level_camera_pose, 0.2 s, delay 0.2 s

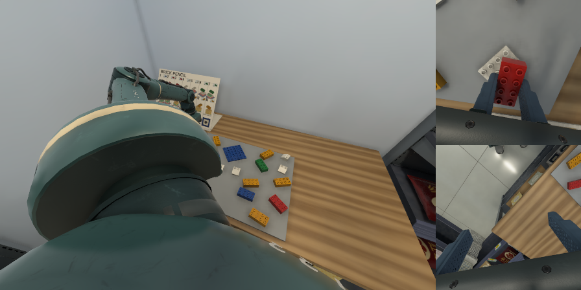R 326 187 -14, 0 100 0, -50 0 87, 110. L -141 519 654, 1 100 1, -90 0 45, 30. Base. Head 60 43. Camera 575, 0 69 73, 100 0 0
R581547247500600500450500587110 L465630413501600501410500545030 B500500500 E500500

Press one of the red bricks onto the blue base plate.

L486629401501600500401501517000 E499500
